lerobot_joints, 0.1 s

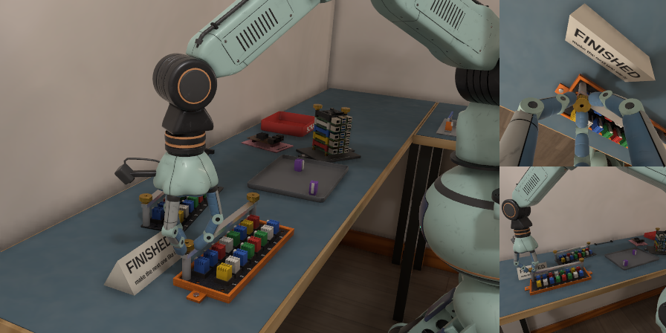R joints -52 50 73 -7 54 141, 359 489 75, -2 0 -100, 8 -100 0, 19, tips 0 -18 146, 15 9 146, -15 7 146. Torso joints 275. Base. Camera -42 1105 465, 41 -85 -34, -89 -45 5
{"j1.pos": -51.8, "j2.pos": 49.6, "j3.pos": 72.5, "j4.pos": -6.5, "j5.pos": 54.0, "j6.pos": 140.7, "grip.pos": 13, "thumb_x.pos": 0.0, "thumb_y.pos": -18.3, "thumb_z.pos": 146.0, "index_x.pos": 14.8, "index_y.pos": 9.0, "index_z.pos": 145.8, "middle_x.pos": -15.2, "middle_y.pos": 7.4, "middle_z.pos": 146.4, "t1.pos": 274.8, "forward.pos": 0.0, "left.pos": 0.0, "turn_left.pos": 0.0}

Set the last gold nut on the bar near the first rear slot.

{"j1.pos": -51.7, "j2.pos": 49.4, "j3.pos": 73.0, "j4.pos": -6.4, "j5.pos": 53.2, "j6.pos": 163.2, "grip.pos": 14, "thumb_x.pos": 0.0, "thumb_y.pos": -20.4, "thumb_z.pos": 146.0, "index_x.pos": 16.8, "index_y.pos": 9.5, "index_z.pos": 145.8, "middle_x.pos": -16.2, "middle_y.pos": 8.5, "middle_z.pos": 146.4, "t1.pos": 274.8, "forward.pos": 0.0, "left.pos": 0.0, "turn_left.pos": 0.0}
